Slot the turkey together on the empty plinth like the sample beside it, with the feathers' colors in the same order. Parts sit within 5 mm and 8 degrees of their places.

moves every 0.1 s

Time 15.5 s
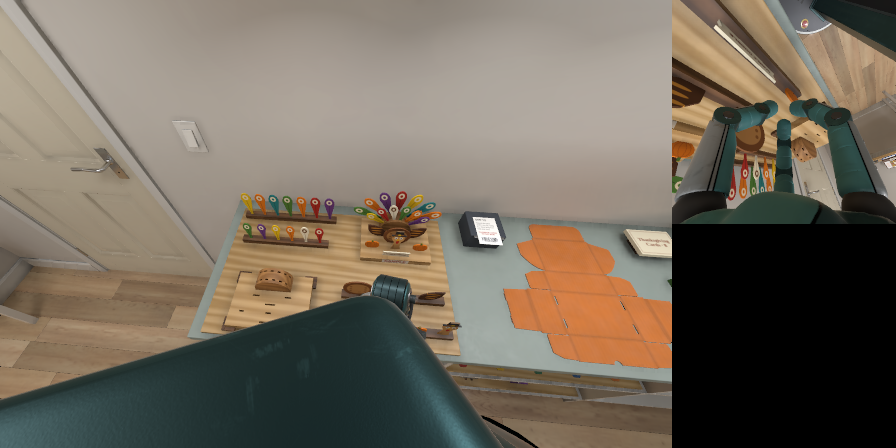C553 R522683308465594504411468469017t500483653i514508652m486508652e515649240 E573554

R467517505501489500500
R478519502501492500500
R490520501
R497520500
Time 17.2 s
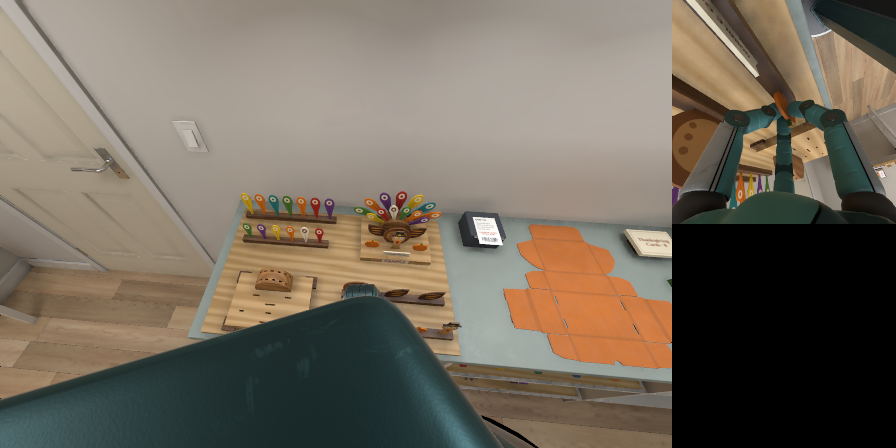C553 R509696310466594500416469455006t500490653i512507653m491505653e514649237 E573554

R500484500t500514493i481489489m516491489
R499482501t500525484i468481475m528484475
R494483505t500531477i460477462m536479463
R486485509499500501500
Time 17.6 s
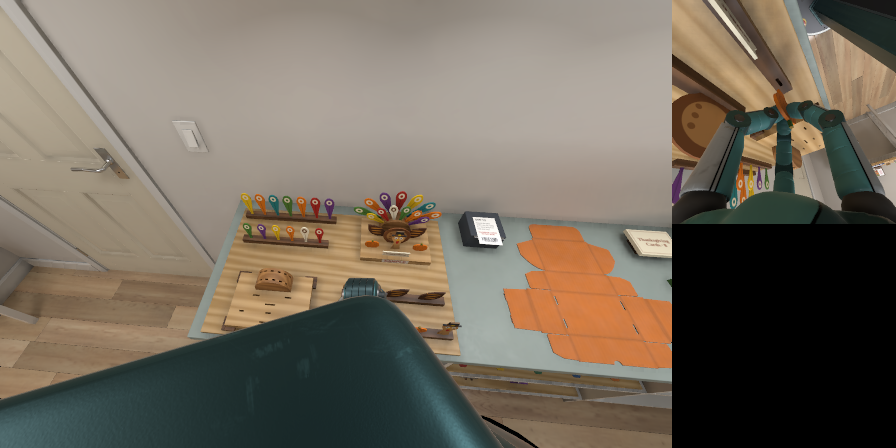C553 R508689311466594500416469455000t500494651i510506652m494503651e514649240 E573554

R476489515i462478463m534480465
R466494520499500501500
R456498522499500502500
R449499522499500502500
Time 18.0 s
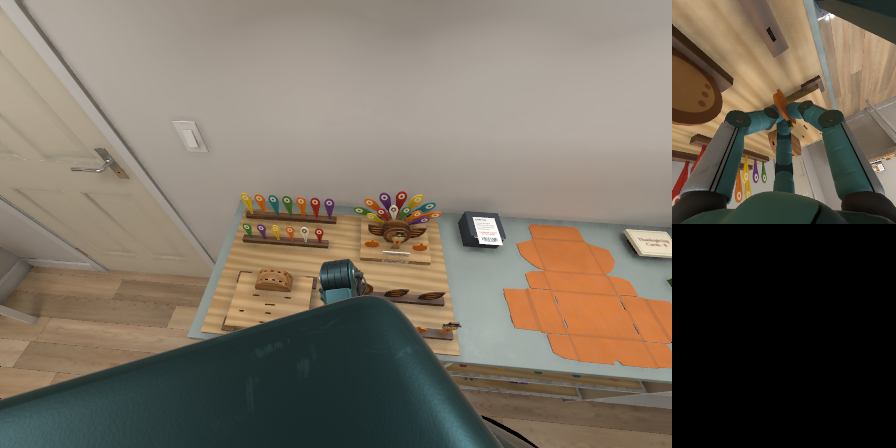C553 R496685317465593499416468456000t500494651i510506652m495503651e511648250 E573554

R446499518499500501500
R445500514
R443499510
R443499505500500500500
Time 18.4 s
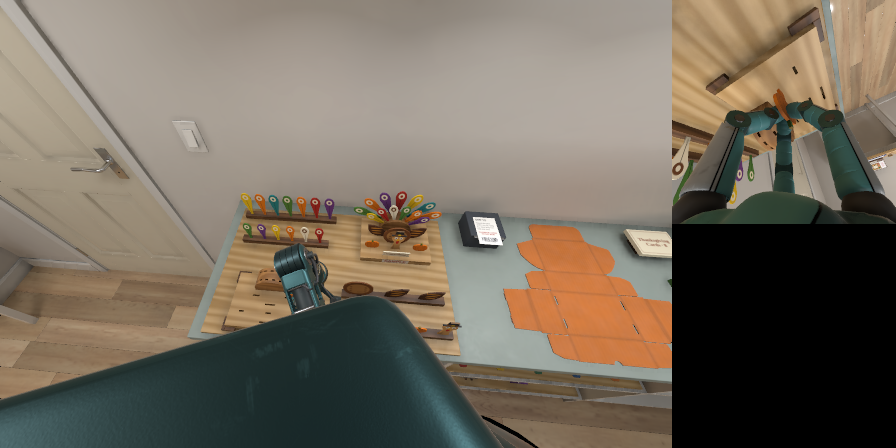C553 R472685324464593498417466456000t500494651i510506652m495503651e502644261 E573554

R443499501
R444499498500500500500
R447499494501500500500
R452500491502500499500
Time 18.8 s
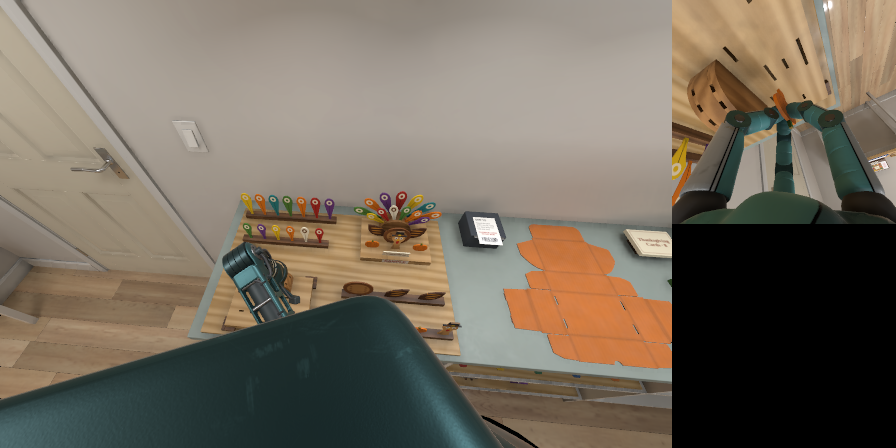C553 R444685323465594498416468456000t500494651i510506652m495503651e490640266 E573554

R460502491
R469505492
R481508494
R490509496
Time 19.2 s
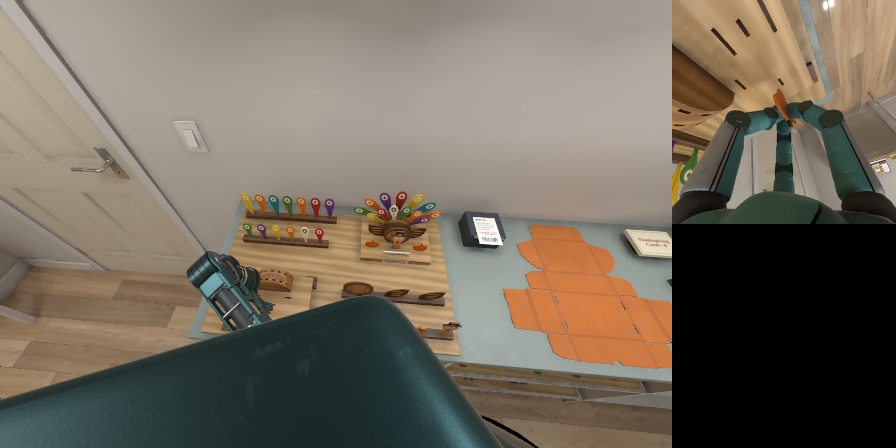C553 R430687319466594499416469456000t500494651i510506652m495503651e482637267 E573554

R496506498
R499502499501499500500
hold
R501500500500500500500
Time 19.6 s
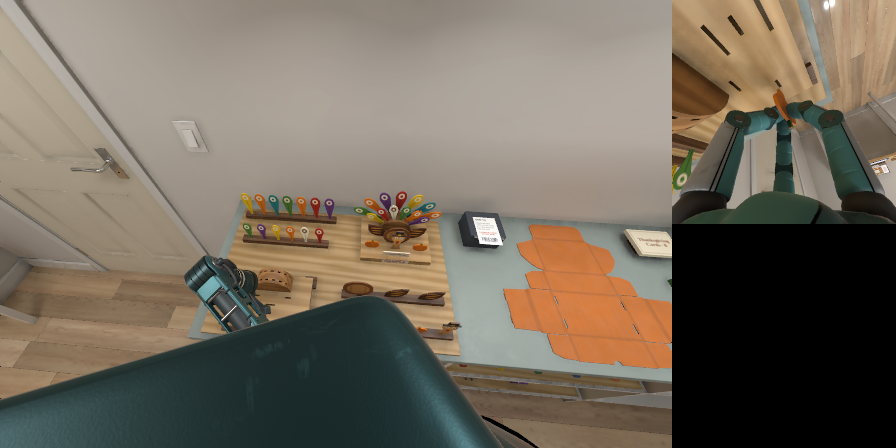C553 R429689319466594500416469455000t500494651i510506652m495503651e481637266 E573554

R501500500
R501504499
R501509499
R500510499
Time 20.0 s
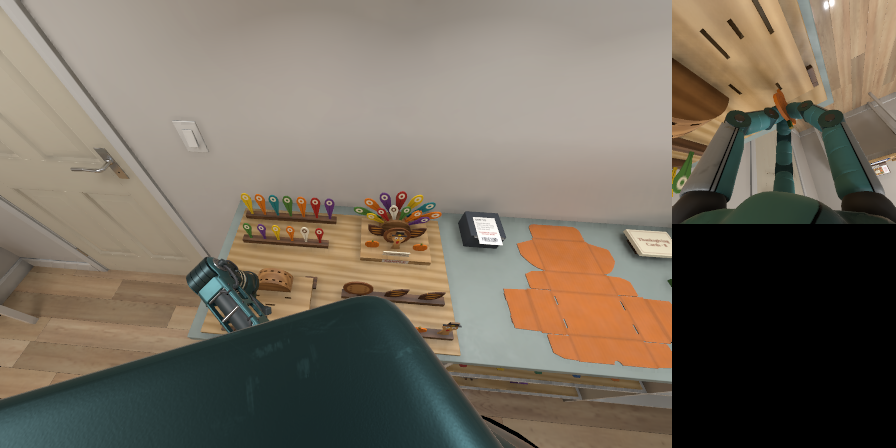C553 R429691319466594500416469455000t500494651i510506652m495503651e482637266 E573554

R500508500
R500506500
R500505500
R500503500
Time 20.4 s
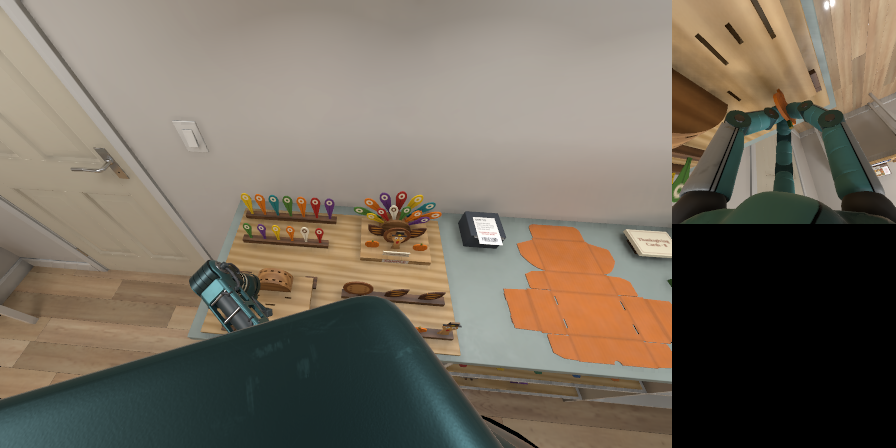C553 R429694319466594500416469455000t500494651i510506652m495503651e482637266 E573554

hold
hold
R500504500498501500500
R501508501497502500500
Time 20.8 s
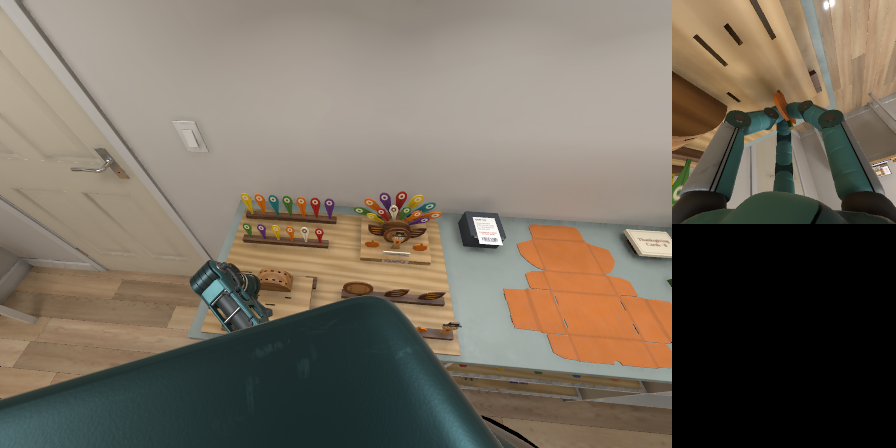C553 R429695319466594499416469456000t500494651i510506652m495503651e482637266 E573554

R501509501
R500508500
R500505500
hold
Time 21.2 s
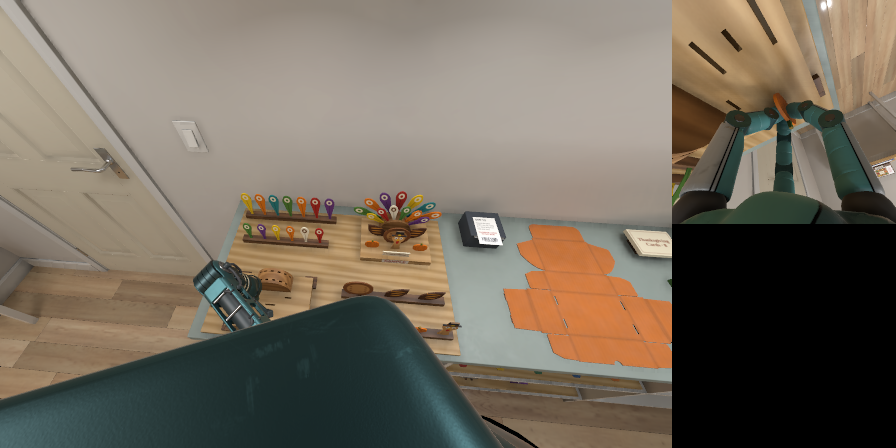C553 R429697319465594498415468458000t500494651i510506652m495503651e481636267 E573554

hold
R500501500t500525482i465480468m531482470
R500500500t500512492i479488484m517490486
Rt500495500i498499497m498501499
R500499500t500489501i505503500m491505501
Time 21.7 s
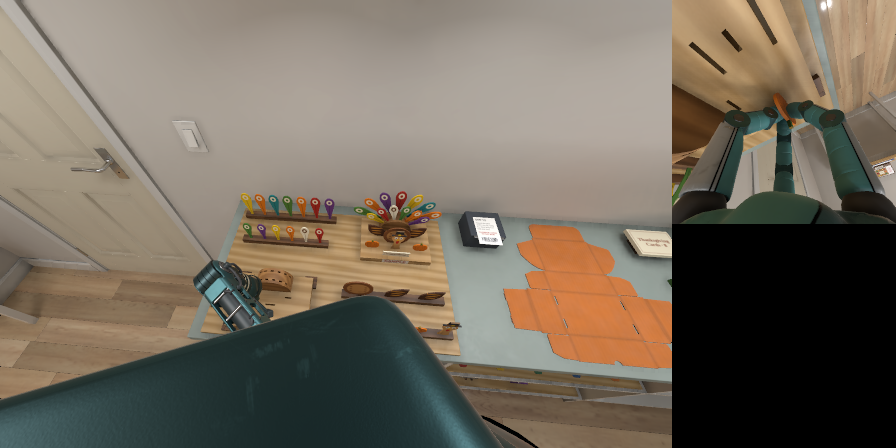C553 R429697319466594498415468458001t500493651i510506652m494504651e481636267 E573554

R500495500t500488502i505503501m491505502
R500490500t500489502i505503501m491505502
R500482502500499501500t500497501i502501500m496502501
R500473506501499501500t500501500
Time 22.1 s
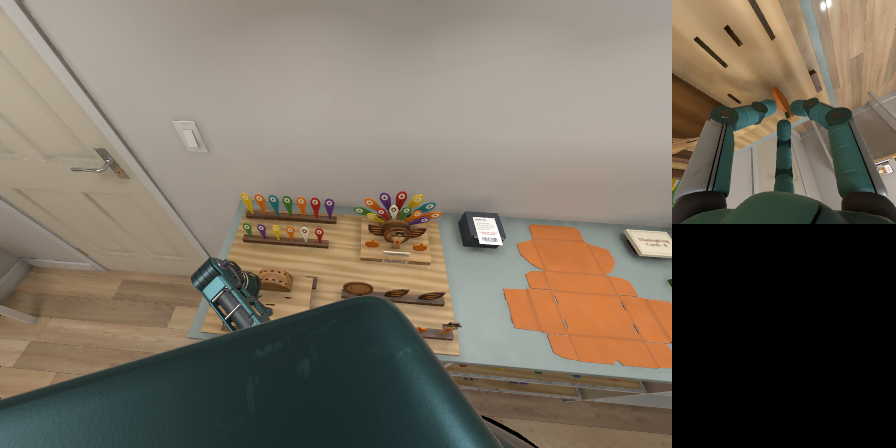C553 R429694319466594498415468457020t500480652i515509653m485509652e482636267 E573554

R502465512503499501500
R506459517504498502500
R519457523505497503500
R532460526506497502500
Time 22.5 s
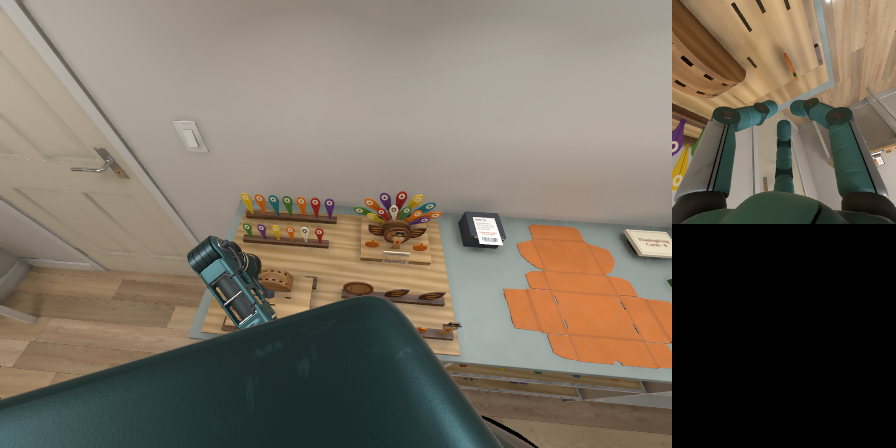C553 R431678325463593501418468453019t500482652i515509652m485509652e483635270 E573554

R546471525505498501500
R555482522505498500500
R560492516
R562498511502499498500
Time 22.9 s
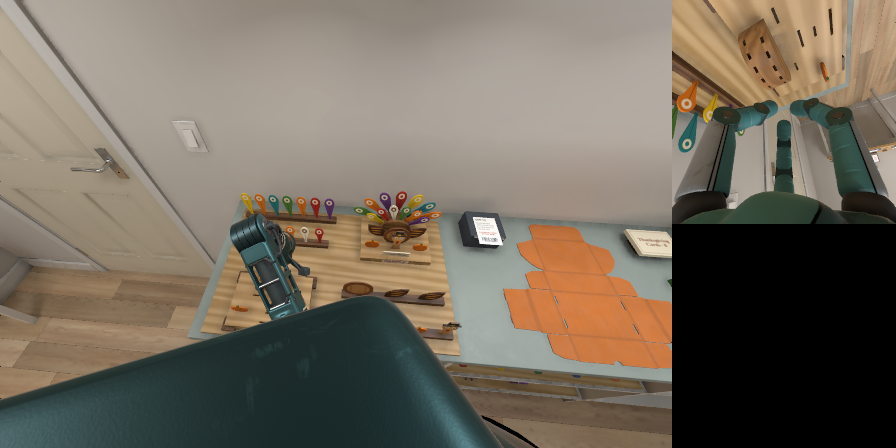C553 R455666337461592507420470448019t500482652i515509652m485509652e493638272 E573554

R563504505502500497500
R562508499501501497500
R562510493500501497500
R561511488499501497500
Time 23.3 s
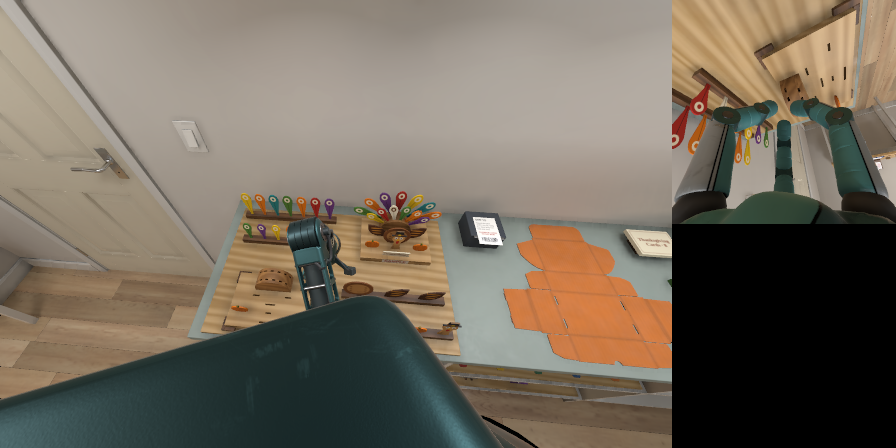C553 R480669338464593509419474448019t500482652i515509652m485509652e505642267 E573554

R559513483499501497500
R558515479499501496500
R555516474498501496500
R553516470498502496500
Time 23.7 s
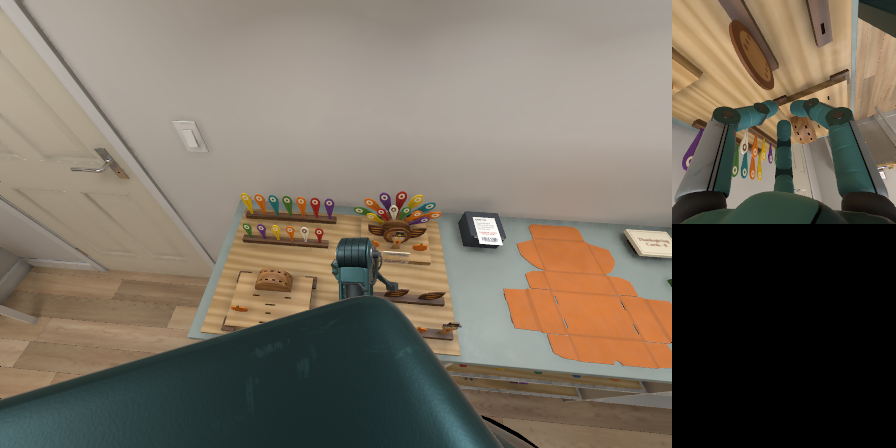C553 R509676329469595507417477450019t500482652i515509652m485509652e513646257 E573554

R549518466498502497500
R545521463497502497500
R537524466498502497500
R528526471498502497500
